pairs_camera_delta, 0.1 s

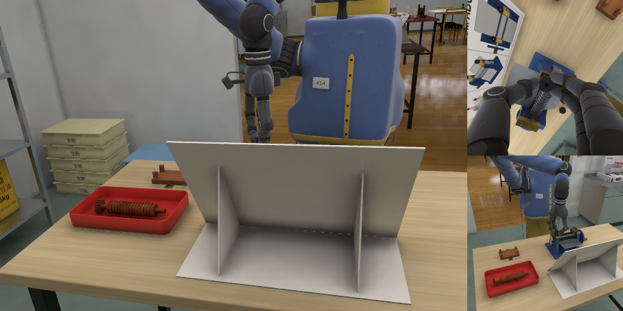R 67 -45 940, 7 93 37, -16 -35 92, 18, tips 0 -21 176, 15 19 177, -15 20 178. Camera 492, -7 -92 -38

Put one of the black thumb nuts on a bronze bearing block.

position x=+1 y=+2 z=+1 rotation rx=+1.7 ry=+22.7 rz=+9.2 grip=-15 thumb thumb_x=+0 thumb_y=+16 thumb_z=-7 index index_x=+0 index_y=-11 index_z=-4 middle middle_x=+0 middle_y=-14 middle_z=-5
